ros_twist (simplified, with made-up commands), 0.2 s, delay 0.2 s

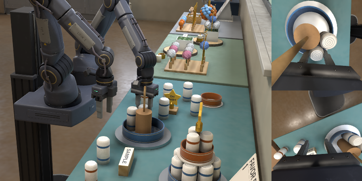R 289 -281 152, 0 0 -100, 30 95 0, 55. L 411 -94 100, 0 0 -100, -95 32 0, 46. Base. Camera 679 -1606 781, -19 91 -36, 98 21 3

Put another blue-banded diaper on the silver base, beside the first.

right_twist: {linear: {x: 0.000, y: 0.000, z: 0.000}, angular: {x: 0.00, y: 0.00, z: 0.00}}
right_gripper: {position: 0.055}
left_twist: {linear: {x: -0.001, y: -0.001, z: -0.002}, angular: {x: 0.00, y: 0.00, z: 0.00}}
left_gripper: {position: 0.057}
cmd_vel: {linear: {x: 0.000, y: 0.000}, angular: {z: 0.00}}
